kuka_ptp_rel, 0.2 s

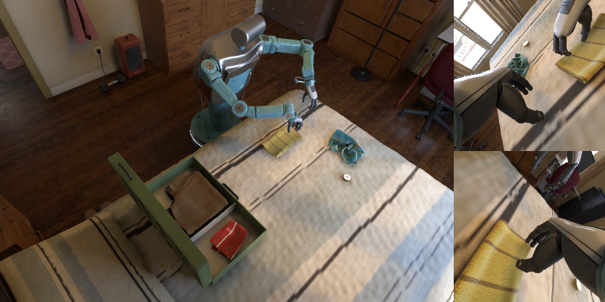R joints 83 0 -55 59 62 -70 -35, 650 57 78, 11 -8 -99, 21 98 -6, 44, tips 15 17 124, 21 76 125, 4 76 125. L joints 97 61 -78 115 60 -70 49, 586 255 141, -4 1 -100, -99 14 4, 54, tips 15 -12 125, 21 -81 125, 4 -81 126. Torso joints 116. Base. Camera 1229 -1147 1409, -42 45 -79, 66 75 7

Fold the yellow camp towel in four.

R: PTP_REL {A1 2.04, A2 -2.71, A3 -4.18, A4 -5.07, A5 5.63, A6 2.39, A7 -6.62}
L: PTP_REL {A1 0.09, A2 1.81, A3 0.26, A4 1.59, A5 0.61, A6 -0.02, A7 -0.22}
L: GRIP(54.1)
